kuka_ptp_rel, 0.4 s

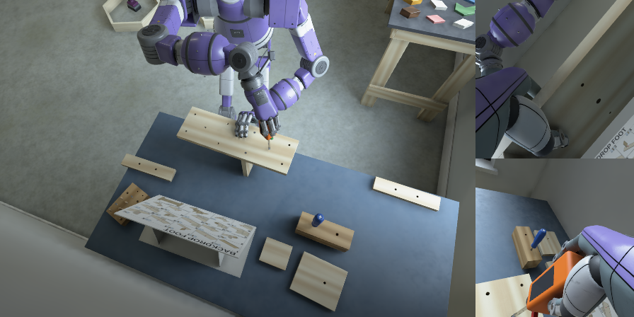R joints 131 4 -85 84 74 -70 55, 527 170 361, 2 6 -100, 86 51 5, 34, tips 5 27 122, 22 74 125, 6 79 125, -13 74 122. L joints 29 30 -47 101 -131 -52 127, 480 60 173, 99 -16 2, 6 26 -96, 12, tips 16 -32 125, 21 -61 126, 4 -57 125, -12 -53 120. Torso joints 424. Base. Camera 1024 199 1194, -40 -12 -91, -12 99 -8

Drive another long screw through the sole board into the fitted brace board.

R: PTP_REL {A1 -0.13, A2 -0.04, A3 -0.06, A4 -0.10, A5 -0.10, A6 0.10, A7 -0.05}
R: GRIP(19.4)
L: GRIP(0.0)
